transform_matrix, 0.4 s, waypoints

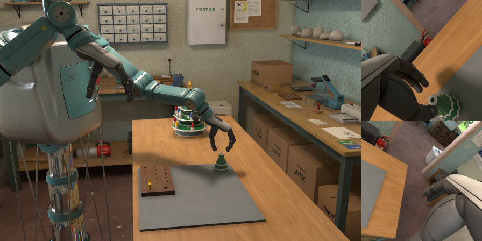R 429 -371 413, 0 0 -100, 100 0 0, 96, tips 15 -12 123, 21 106 124, 4 106 125. L 629 162 96, 0 1 -100, -96 -27 0, 35, tips 15 -22 124, 24 -72 125, 6 -72 126. Base. Camera 880 -1250 619, -27 92 -28, 96 28 -2
right matrix: -0.001 1.000 0.000 0.429 1.000 0.001 -0.001 -0.371 -0.001 0.000 -1.000 0.413; gripper: 0.096; thumb: 0.015 -0.012 0.123; index: 0.021 0.106 0.124; middle: 0.004 0.106 0.125
left matrix: 0.266 -0.964 0.000 0.629 -0.964 -0.266 0.006 0.162 -0.006 -0.001 -1.000 0.096; gripper: 0.035; thumb: 0.015 -0.022 0.124; index: 0.024 -0.072 0.125; middle: 0.006 -0.072 0.126
base: 0.000 0.000 0.000

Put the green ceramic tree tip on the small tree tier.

left matrix: 0.268 -0.963 0.003 0.629 -0.963 -0.268 0.000 0.163 0.001 -0.003 -1.000 0.070; thumb: 0.015 -0.022 0.125; index: 0.024 -0.072 0.126
